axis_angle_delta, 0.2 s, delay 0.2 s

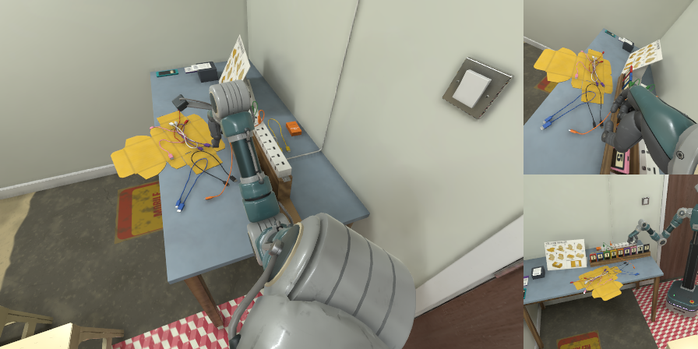R 452 -513 1062, 15 12 -98, 61 -79 0, 8, tips 17 31 106, 18 64 107, 7 44 74, -10 40 66, -21 39 60. Base. Head -64 47. Camera 87 -77 1514, 29 -61 -73, -90 -43 0

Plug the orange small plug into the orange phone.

position: 0.3 -0.2 -8.2; rotation: 0.59 -0.75 0.30 8.3; gripper: 0.7; thumb: 0.0 0.0 0.0; index: -0.1 0.0 0.0; middle: 0.0 0.0 0.0; ring: 0.0 0.0 0.0; little: 0.1 0.0 0.0
base: 0.0 0.0 0.0
